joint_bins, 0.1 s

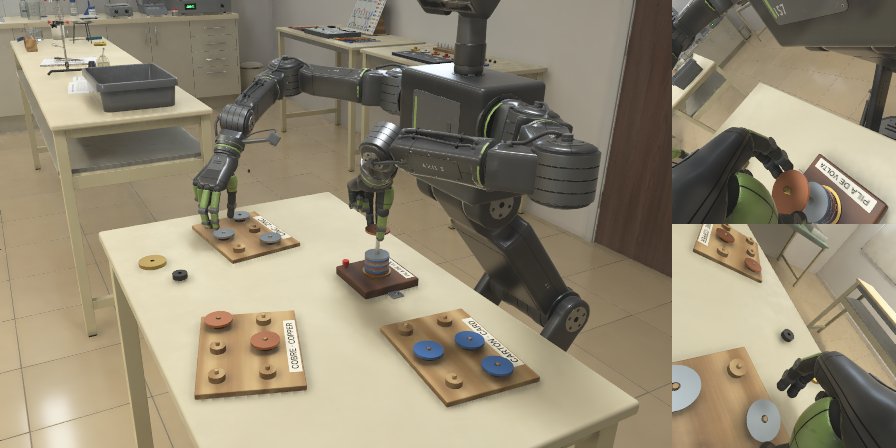R joints 94 57 -103 105 82 -42 12, 515 -195 58, 3 2 -100, 77 64 3, 56, tips 15 11 124, 24 82 125, 6 82 125, -10 40 66, -22 39 59. L joints 100 57 -98 125 124 -60 -51, 304 114 114, -2 -3 -100, 34 94 -3, 41, tips 15 -18 125, 24 -74 125, 7 -74 125, -10 -42 60, -22 -40 55. Torso joints 410. Base. Camera 907 1089 605, -43 -81 -39, -89 46 0

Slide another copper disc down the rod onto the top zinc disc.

128 128 128 128 128 128 128 148 128 128 128 128 128 128 128 128 128 128 128 128 128 128 128 124 127 123 128 123 133 125 70 128 128 128 128 128 128 128 128 128 128 128 129 128 128 128 129 128 128 128
